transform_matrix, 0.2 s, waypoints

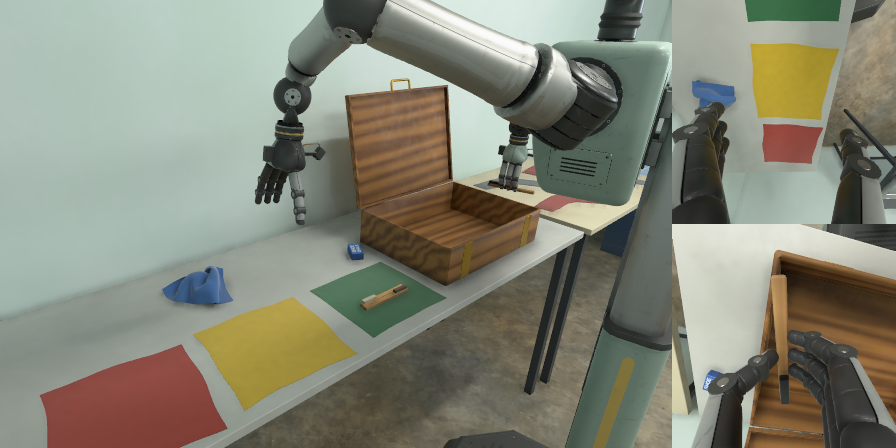R 326 -555 183, 1 1 -100, -3 100 1, 9, tips 0 -15 144, 23 13 146, 0 12 147, -23 11 147. L 569 341 320, 3 14 -99, -94 33 2, 126, tips 0 76 145, 23 -74 147, 0 -74 147, -23 -74 147. Base. Camera -56 1012 684, 53 -74 -41, -81 -59 2
right matrix: -0.999 -0.034 0.008 0.326 -0.034 0.999 0.006 -0.555 -0.009 0.006 -1.000 0.183; gripper: 0.009; thumb: 0.000 -0.015 0.144; index: 0.023 0.013 0.146; middle: 0.000 0.012 0.147; ring: -0.023 0.011 0.147
left matrix: -0.334 -0.942 0.026 0.569 -0.932 0.335 0.139 0.341 -0.140 0.022 -0.990 0.320; gripper: 0.126; thumb: 0.000 0.076 0.145; index: 0.023 -0.074 0.147; middle: 0.000 -0.074 0.147; ring: -0.023 -0.074 0.147
base: 0.000 0.000 0.000

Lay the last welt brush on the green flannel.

right matrix: -0.976 -0.220 0.006 0.348 -0.220 0.976 0.005 -0.460 -0.007 0.004 -1.000 0.186; gripper: 0.000; thumb: 0.000 -0.005 0.140; index: 0.023 0.007 0.145; middle: 0.000 0.006 0.145; ring: -0.023 0.005 0.145
left matrix: -0.334 -0.942 0.031 0.569 -0.933 0.335 0.131 0.341 -0.134 0.015 -0.991 0.320
base: 0.000 0.001 0.000
